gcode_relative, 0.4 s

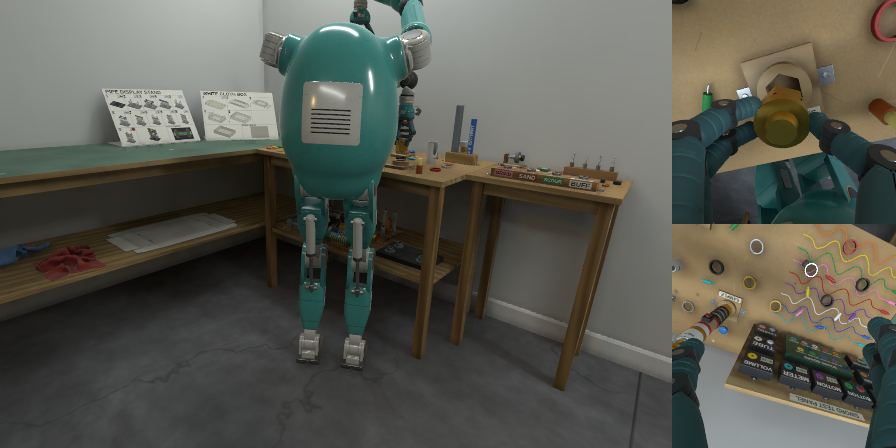R 477 -4 1260, 0 -1 -100, 12 99 -1, 126, tips 0 -75 146, 12 74 147, -12 74 147. L 235 -224 885, 1 1 -100, -76 -65 -1, 36, tips 0 27 145, 12 -25 146, -12 -27 147. Base. Camera -1412 -192 1074, 94 13 -32, 15 -99 3

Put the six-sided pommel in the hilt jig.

T2 G91 G1 X-0.9 Y-3.3 Z-22.0 A-0.2 B-0.1 C-0.7 S21.3
